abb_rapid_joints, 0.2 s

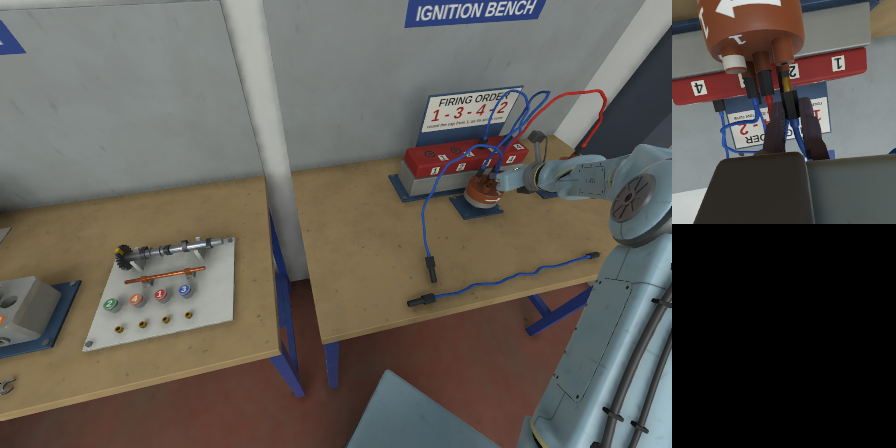R joints -6 44 -2 82 65 50 59, 740 180 161, 46 69 -56, -83 55 -1, 15. Torso joints 487. Base. Camera 4 228 631, 54 36 -76, 56 -83 0
MoveAbsJ [-5.8,43.5,-1.8,82.1,64.7,49.6,58.8], vmax, fine, tool0;
g_MoveTo 15.2;
Set_torso [486.8];
Set_base [0.0,0.0,0.0];

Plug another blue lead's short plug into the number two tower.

g_MoveTo 0.4;
Set_base [0.0,-0.1,0.0];
